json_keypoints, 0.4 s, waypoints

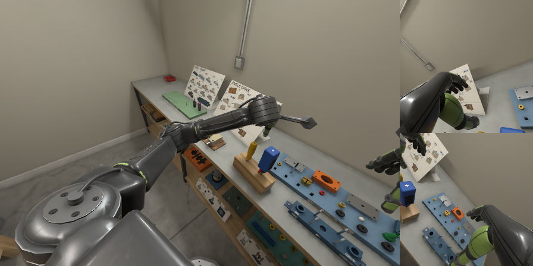R 457 -193 314, 0 0 -100, 100 0 0, 96, tips 15 -12 123, 21 106 124, 4 106 125, -13 107 122, -28 104 102. L 599 72 278, 37 -4 -93, -93 -6 -37, 70, tips 15 -5 125, 21 -89 126, 4 -90 126, -13 -90 122, -28 -91 108. Base. Head 36 40. Camera 93 49 597, 62 45 -64, 58 -81 0
{"right": {"points": [457.2, -192.6, 434.2, 398.9, -192.6, 314.4, 514.9, -192.7, 314.1], "thumb": [15.0, -12.0, 123.1], "index": [21.1, 105.7, 124.2], "middle": [4.0, 106.3, 125.3], "ring": [-12.5, 106.7, 121.6], "little": [-28.1, 104.4, 102.2]}, "left": {"points": [554.7, 76.8, 388.8, 557.9, 69.3, 261.0, 641.1, 74.5, 294.2], "thumb": [14.7, -4.7, 124.5], "index": [21.0, -89.2, 125.9], "middle": [4.1, -89.6, 125.6], "ring": [-12.9, -89.9, 121.9], "little": [-27.8, -91.3, 108.4]}, "base": [0.0, 0.0, 0.000], "head": [0.620, 0.697]}

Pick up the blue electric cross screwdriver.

{"right": {"points": [457.1, -193.3, 434.1, 398.7, -193.1, 314.3, 514.7, -193.2, 313.9], "thumb": [14.9, -12.0, 123.1]}, "left": {"points": [527.8, -50.2, 381.0, 527.5, 10.9, 268.4, 610.4, -17.4, 288.7], "thumb": [14.8, -4.5, 124.5], "index": [21.0, -89.3, 125.9], "middle": [4.1, -89.7, 125.7], "ring": [-12.9, -90.1, 121.9], "little": [-27.5, -92.1, 108.5]}, "head": [0.622, 0.697]}
